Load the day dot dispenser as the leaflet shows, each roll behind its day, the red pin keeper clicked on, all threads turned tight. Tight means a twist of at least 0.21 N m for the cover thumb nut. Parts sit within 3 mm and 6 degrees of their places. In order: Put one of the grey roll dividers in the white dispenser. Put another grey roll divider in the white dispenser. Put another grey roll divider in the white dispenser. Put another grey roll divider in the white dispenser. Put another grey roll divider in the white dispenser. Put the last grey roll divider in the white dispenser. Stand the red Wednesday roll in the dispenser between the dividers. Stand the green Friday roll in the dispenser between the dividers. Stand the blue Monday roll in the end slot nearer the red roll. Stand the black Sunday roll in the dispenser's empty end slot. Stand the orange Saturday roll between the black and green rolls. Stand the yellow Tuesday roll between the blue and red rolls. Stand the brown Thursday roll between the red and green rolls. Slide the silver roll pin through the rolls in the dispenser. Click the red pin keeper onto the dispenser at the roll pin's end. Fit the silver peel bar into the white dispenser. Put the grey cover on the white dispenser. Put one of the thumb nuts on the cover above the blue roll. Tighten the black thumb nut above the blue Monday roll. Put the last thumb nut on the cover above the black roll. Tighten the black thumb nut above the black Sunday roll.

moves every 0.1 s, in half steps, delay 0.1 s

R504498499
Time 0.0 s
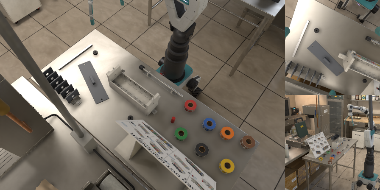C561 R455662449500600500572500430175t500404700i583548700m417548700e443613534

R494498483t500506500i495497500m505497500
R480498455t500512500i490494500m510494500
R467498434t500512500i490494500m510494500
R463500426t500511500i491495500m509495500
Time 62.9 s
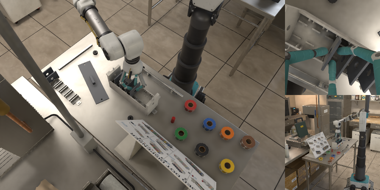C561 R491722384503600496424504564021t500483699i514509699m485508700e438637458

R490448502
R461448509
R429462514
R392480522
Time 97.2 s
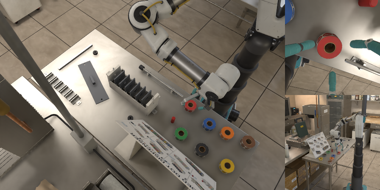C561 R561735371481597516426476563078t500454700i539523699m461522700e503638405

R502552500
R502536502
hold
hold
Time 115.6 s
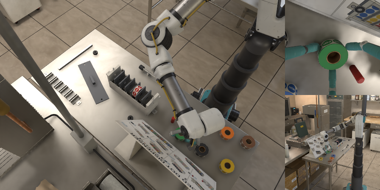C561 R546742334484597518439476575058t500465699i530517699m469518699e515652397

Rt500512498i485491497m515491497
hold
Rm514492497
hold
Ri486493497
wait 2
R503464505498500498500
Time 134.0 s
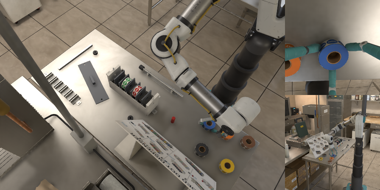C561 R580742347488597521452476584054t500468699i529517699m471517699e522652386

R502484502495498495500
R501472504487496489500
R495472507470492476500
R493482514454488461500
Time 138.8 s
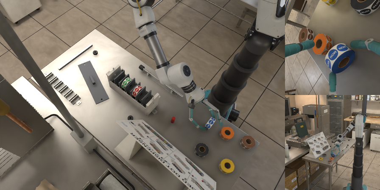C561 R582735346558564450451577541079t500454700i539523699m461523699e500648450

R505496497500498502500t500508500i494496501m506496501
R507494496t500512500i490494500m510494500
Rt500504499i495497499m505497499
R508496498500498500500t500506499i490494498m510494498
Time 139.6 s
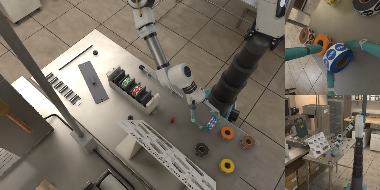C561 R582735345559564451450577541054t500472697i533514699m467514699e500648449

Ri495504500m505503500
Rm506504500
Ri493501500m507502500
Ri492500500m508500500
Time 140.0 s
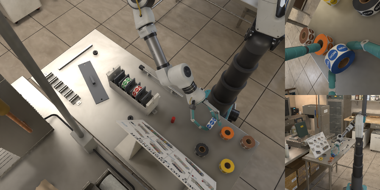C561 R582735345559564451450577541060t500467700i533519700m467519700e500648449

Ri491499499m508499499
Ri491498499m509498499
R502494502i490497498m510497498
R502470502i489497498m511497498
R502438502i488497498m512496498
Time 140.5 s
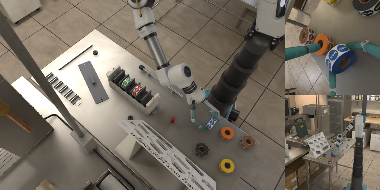C561 R582735345559564451450577541060t500467700i533519700m467519700e499647449

R493400504i488497498m512496498
R477378507i487496498m513496498
R447382518i486496497m514496497
R418400529502500500500i486496497m515496497
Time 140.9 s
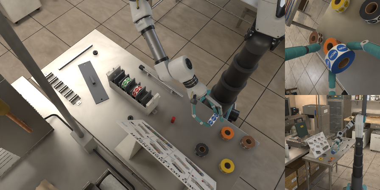C561 R579718346558564450450576541059t500467700i533518700m467518700e495635454

R391430537i485496497
R376452540m516497497
R368468542i484497497
R364472543i483497497m517497496
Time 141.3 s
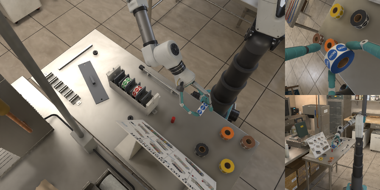C561 R560707352558565451450576542058t500467700i533517700m467517700e495624468

R364474543m518497496
R364474543498502500500i482496496
R366474543i481496496m519497496
R366476543i480496496
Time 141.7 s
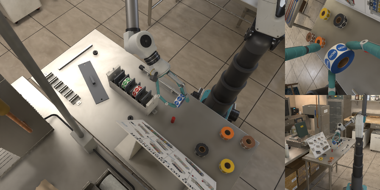C561 R535702361558565451450576541058t500467700i533517700m468517700e496615477

R378476540m520497496
R393480534i479497496m521497496
R426494525i478497496
R456508516i478497495m522497495
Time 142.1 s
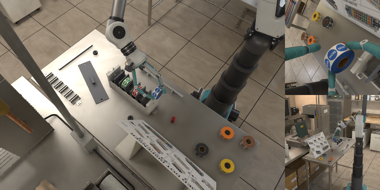C561 R514699367558564450451577541058t500467700i532517700m468517700e497611480

R483512508i477496495
R497506503m523497495
Ri476496495m524497495
Ri475496495
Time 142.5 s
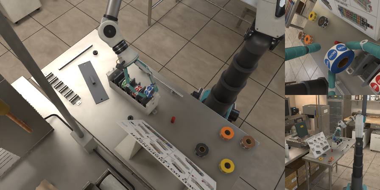C561 R510701369558564450451577541058t500467700i532517700m468517700e497612480

Rm525497495
Ri474496494
R500498502500502498500i473496494m526497494
R498502502
R498516502i472496494m527496494
R502530502m528496494
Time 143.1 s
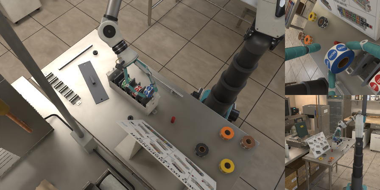C561 R509702369558564450452577542058t500467700i532517700m468517700e497612479

R504536501i471496493
R504534501i470496493m529496494
R504528501
R502526500498500500500i469496493m530496494
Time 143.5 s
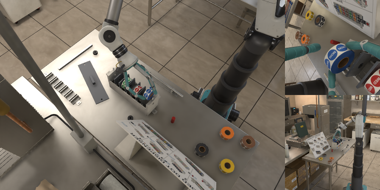C561 R509708369558564450452577542058t500467700i532517700m468517700e497615478

R504532499m531496493
R504540499i468495492
R504550501m532495492
R504554501i467495492
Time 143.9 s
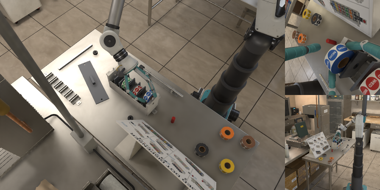C561 R509715369559563449452578541058t500467700i532518700m468518700e496619476

R504550501m533495492e497528478
R504540501
R502522500i466494491m534495491
Ri465494491m535494491
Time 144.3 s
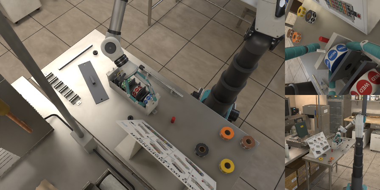C561 R510723369559563449452578541060t500464700i532518700m468518700e496623473

R500502502
Rt500504499m536494490
Rt500505499i464494490
Rt500501499i467496491m533496491
Rt500495500i472499493m528500493
R502498502t500488499i479503494m522504494
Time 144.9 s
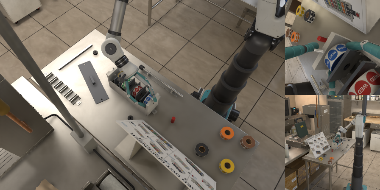C561 R510723369558563449452577541061t500462700i532518700m468517700e496623473

R504496499t500481499i486508496m515508496
R504494499t500487500i489509497m512509497
R504494499i491508498m509508498
R502496502t500501501i494507499m506508499
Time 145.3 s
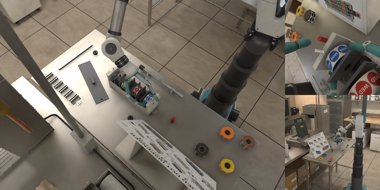C561 R510723368558563449452578541078t500444699i533523698m467523698e496623473

R502496502t500501500i497507499m504507499
R502494502i499506500m501506500
Ri501506500m499506500
R502494502i503506501m497506500
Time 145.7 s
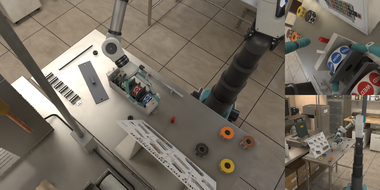C561 R510722368558563449452578541083t500445699i534529698m466528698e496623473

R502494502i504506501m496506500
Ri505505501m495505501
Ri509501501m494505501
Ri510500501m491500501
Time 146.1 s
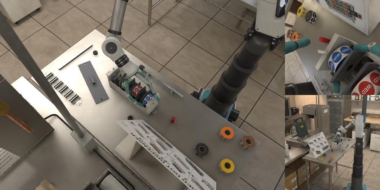C561 R510721368558563449452577541089t500445699i537532699m463532699e496623473

Ri508502500m492503500
R504494501t500503500i501494500m497494501
R506468501t500505500i496491500m501493500
R506436499t500505500i493491500
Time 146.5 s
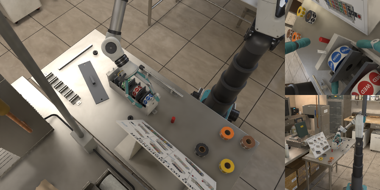C561 R510721368558563449452577541093t500447699i545530700m457529700e496622474

R509396494503500503500t500505500i496496500m503496500
R520372487505500505500t500505500i497498500
R545374465514500515500t500505500i495497500m506496500
R575392442522498526500t500501500i499499500m501499500
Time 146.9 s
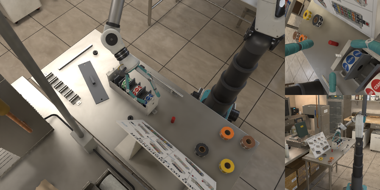C561 R512704367557566450450575543079t500454699i540523700m460523700e497612478

R600428418531498536500t500501500
R613458403536500543500i502501500
R618482395539502547500m499501500
R617490392540502550500e479556287
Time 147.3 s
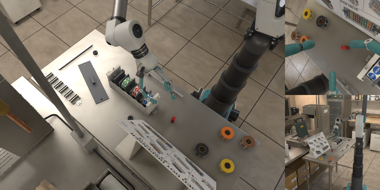C561 R528694354542584465436554554077t500455699i539522700m461522699e492619462

R615492392540502550500t500499500e498540254
R615490394538502551500e524520236
R616494398538502551500
R621496399538502549500e591490233
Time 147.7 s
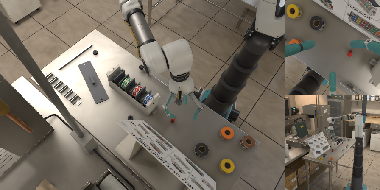C561 R546694336515598487425520564078t500454699i539523700m461523699e494625417

R618516404537500547500e617474254
R609540410534500543500e636478287
R585578432526500535500e627506346
R558608456515500523500
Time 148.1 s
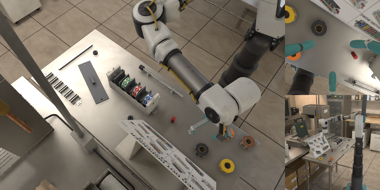C561 R563698320488599510425484564078t500454699i539522700m461523699e516622376

R529630481507500513500
R511638495
R502622502
R500598502498498498500
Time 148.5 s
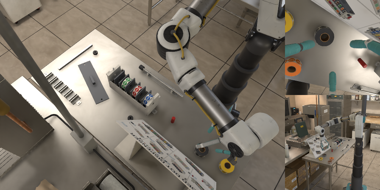C561 R567721316481597517427474563078t500454699i539522700m461523699e526632371

R502562502
hold
hold
hold
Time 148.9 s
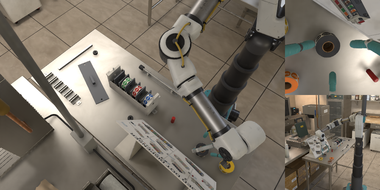C561 R567731316481597516426475563078t500454699i539523700m461523699e527636372

hold
R504520499
R503542497
R504556499
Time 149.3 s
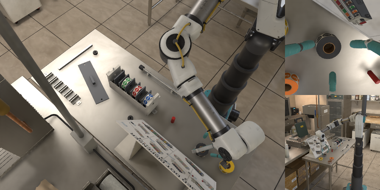C561 R567735316481597516426476563078t500454699i539523700m461523699e528638371

R504552499
R504536501
hold
hold
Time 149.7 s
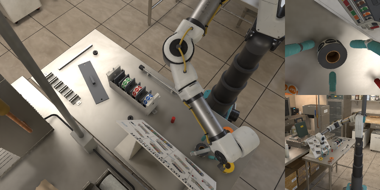C561 R568742316481597515426476563077t500456699i539523700m461523699e530641371

hold
Rt500502501i498499500m502498500
Rt500508500i493496500m507496500
Rt500512500i490494500m510494500
Rt500512500i489494500m510494500
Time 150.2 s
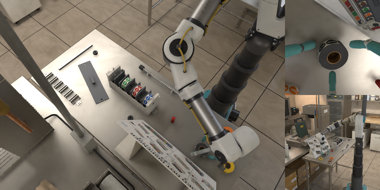C561 R568742316482597515426476563067t500461699i535520700m465520700e530641372

Rt500503499i496498499m504498499
Rt500506499i492495498m509495498
Rt500510497i486492496m514492496
hold
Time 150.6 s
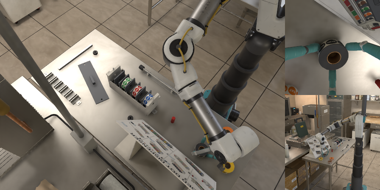C561 R567742316481597515426476563055t500467699i530517699m471517699e530641372

hold
hold
R502470508497502497500
R498446519492500490500
R489444550477500472500
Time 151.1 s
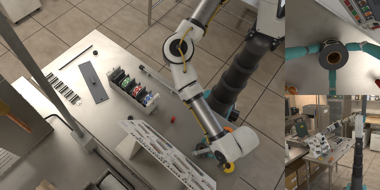C561 R568740316482597515426477564054t500468698i529517699m471517699e527640373

R481462580463500455500
R476482604452500441500
R478492612449500436500
R480498613448500434500
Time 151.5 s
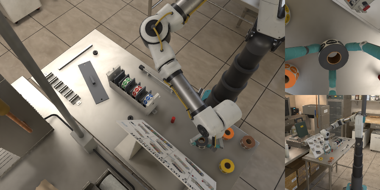C561 R566734328508599492425511565054t500468698i529517699m471517699e503640406

R484502612448500434500
R486502600449500440500
R486502581456500450500
R485502563465502461500
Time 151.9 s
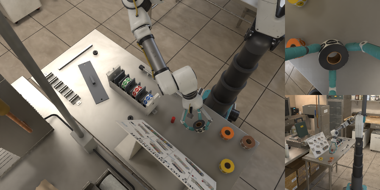C561 R566734346544583464437556554054t500468698i529517699m471517699e496639447

R485506553467502464500
R485510553470502466500e532526616
R485518559470502466500e541532608
R487524560467502464500e545538592
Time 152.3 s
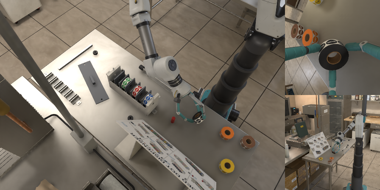C561 R565733355560563451452577541054t500468698i529517699m471517699e501643466

R489530550471504470500
R493534530479504480500
R497530513
hold
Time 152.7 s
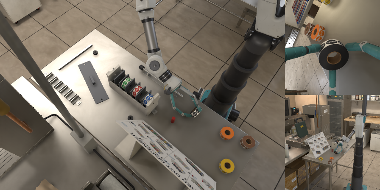C561 R563737362568545442466589529054t500468698i529517699m471517699e507649474

hold
hold
Rt500507499i490495498m510496498
R504500499t500503500i497498500m503499500
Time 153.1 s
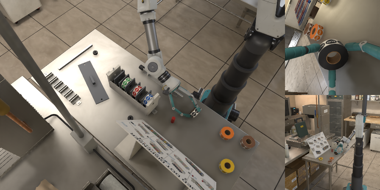C561 R563739362568544441466590528054t500467698i529516699m471516699e508650475

Rt500499500i500501500m499500500
Ri501501500m499501500
Rt500499500i502501500m499501500
Rt500499500i502501500m498502500
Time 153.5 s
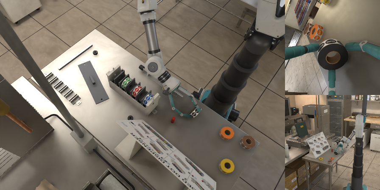C561 R563739362568544441466590528057t500465699i530517699m469517699e508650475

Rt500495500i505503500m495503500
Rt500487500i510506500m490506500
Ri509506500m491506500
hold
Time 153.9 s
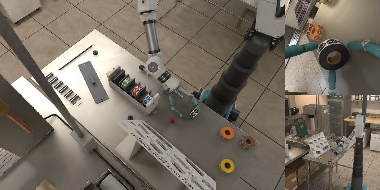C561 R563739362568544441466590528076t500455699i538521699m462521699e508650474

hold
Rt500500501
hold
hold
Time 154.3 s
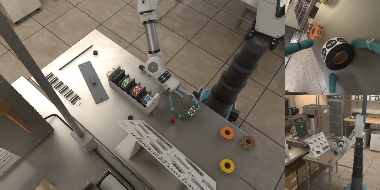C561 R563739362568544441466590528083t500451700i541524699m459524699e508650474

R502494502
R502476502501496504500
R502454500503490512500
R502440498508478525500
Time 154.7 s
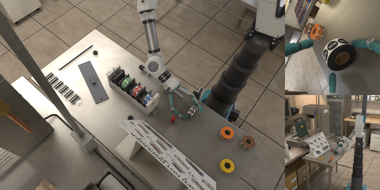C561 R563736362568546443464589528083t500452700i541524699m459524699e506647474

R502438498511468539500
R501448496515460548500
R500460498516456554500
R500470498520452559500
